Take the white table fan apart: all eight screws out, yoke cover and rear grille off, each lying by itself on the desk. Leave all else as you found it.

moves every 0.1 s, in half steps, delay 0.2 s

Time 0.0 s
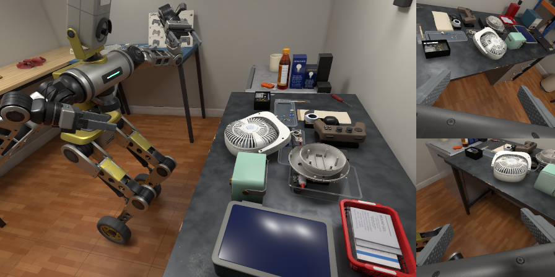C535 R418584398574552543558483420110e321599373 L474558516548553431426483435110e441590592

hold
R500496500 L500496500
R500488500e500488500 L500488500e500488500
R500476500e499474502 L500476500e501476498
R500464500e499464502 L500464500e501466498
R500454500e501458498 L500454500e499454502
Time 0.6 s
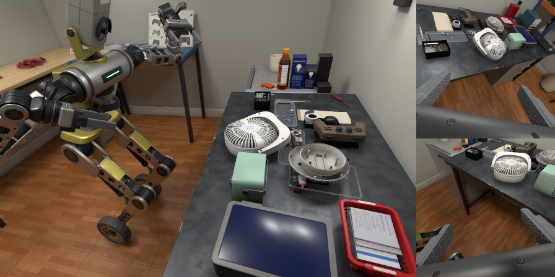C535 R418582398574552543558484420110e321599373 L474556516548553431426483435110e441589592

R500446500e505452494 L500446500e498442506
R500450500e504454495 L500450500e496446505
R500454500e501456498 L500454500e499452502
R500458500e500456500 L500458500e500458500
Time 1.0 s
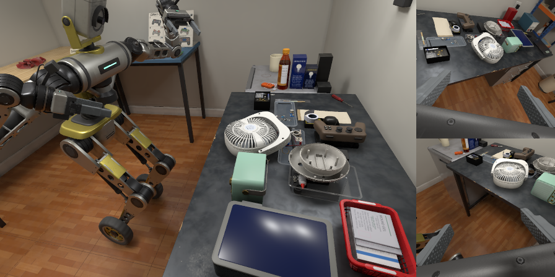C535 R418571398574552543558483420110e321589372 L474546516548553431426483435110e441579593

R500462500e499460502 L500462500e501462498
R500462500e499460502 L500460500e501462498
R500458500e500460500 L500458500e500458500
R500460500e499460502 L500462500e501462498
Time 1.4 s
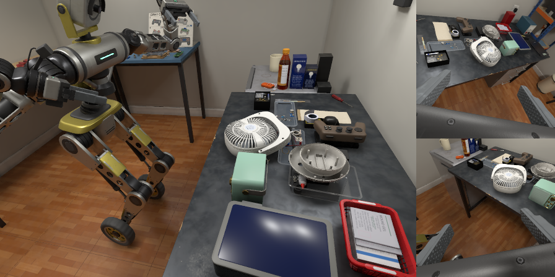C535 R418562398574552543558484420110e321580372 L474537516548554431426483435110e441569593

R500458500e500458500 L500460500e500460500
R500460500e499460502 L500458500e500460500
R500458500e500458500 L500456500e500456500
R500460500e499458502 L500460500e501460498
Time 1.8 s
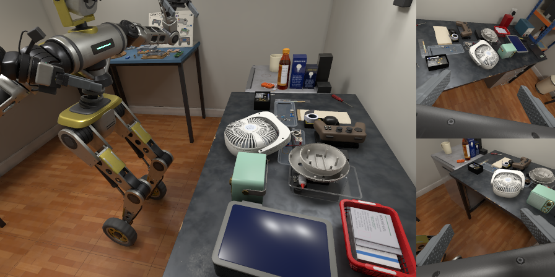C535 R418553398574552543558483420110e321571372 L474528516548553431426483435110e441560593

R500460500e500458500 L500460500e501460498
R500462500e499462502 L500462500e501462498
R500468500e496464505 L500468500e501472496
R500480500e494474508 L500480500e503484492
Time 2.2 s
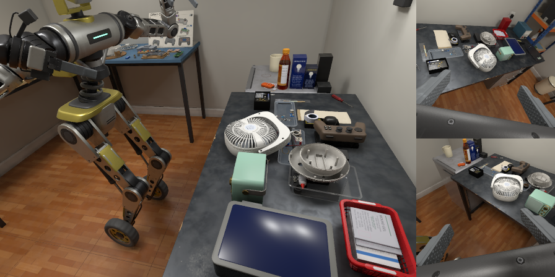C535 R418545398574552543558484420110e321562372 L474519516548553431426483435110e441551593

R500492500
hold
hold
hold
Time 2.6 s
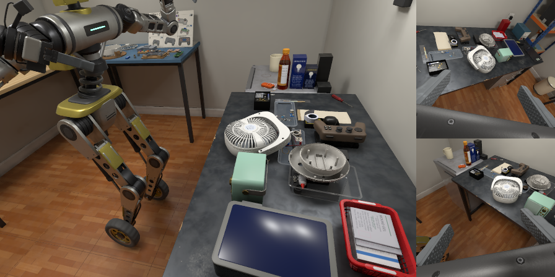C535 R418541398574552543558484420110e320557374 L474516516548553431426483435110e441548592

hold
L526498499500494497500
L553498500499486492500
L573498500497482488500
L583496500497478488500
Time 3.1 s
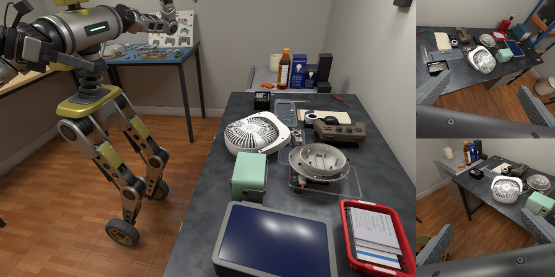C535 R418541398574552543558483420110e321557373 L476516516550553431427483434110e441547592

L577496501497480488500
L559496502497484490500
L533498503
L512498501500496497500
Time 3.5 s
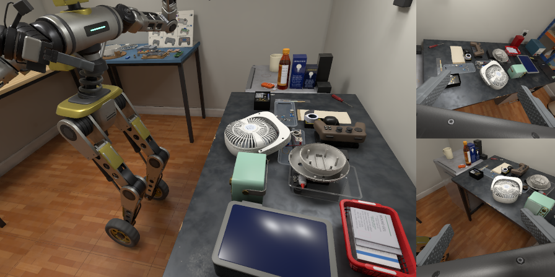C535 R418541398574552543558483420110e321557373 L492515516563547438436488424110e440544594

hold
L498500499
hold
L498500496497502500500
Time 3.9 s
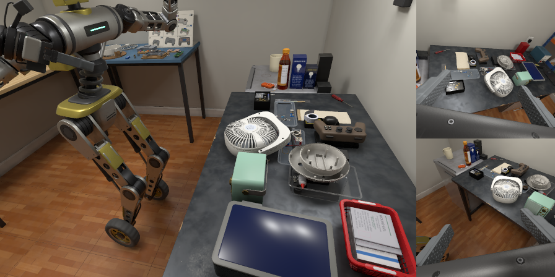C535 R418541398574552543558483420110e321557373 L496515516567545441439489422110e440543594

L496498489492504504500
L493496477487508508500e505504496
L488492466480512510500e505502496
L482488454472514514500e504506498
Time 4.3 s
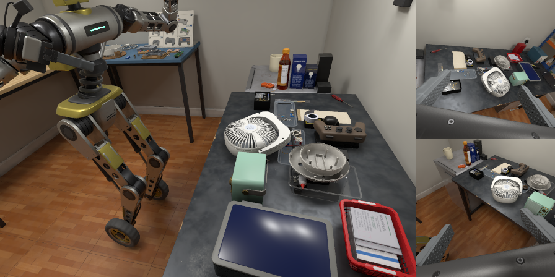C535 R418541398574552543558483420110e321557373 L496515514565544438437485424110e441544593

L476484446464518521500e506508495
L469478441458522526500e506506492
L466468439450524530500e507512490
L463458439444524538500e510514490
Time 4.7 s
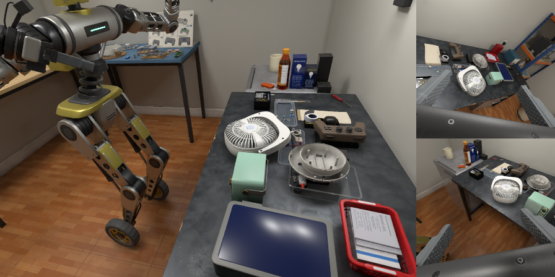C535 R418541398574552543558483420110e321557373 L491512504552535422433460438110e442545592

L465448443439526544500e512514487
L468436453436528552500e512514487
L472426464431528561500e514514485
L485420476428528568500e515516484
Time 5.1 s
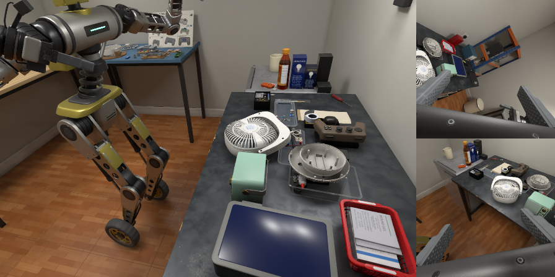C535 R418541398574552543558483420110e321557373 L484502492528510405443422475110e444547590

L503418490426528574500e515516484
L525422504426528582500e516516479
L548432516427526590500e516516479
L572450524427524596500e516516479
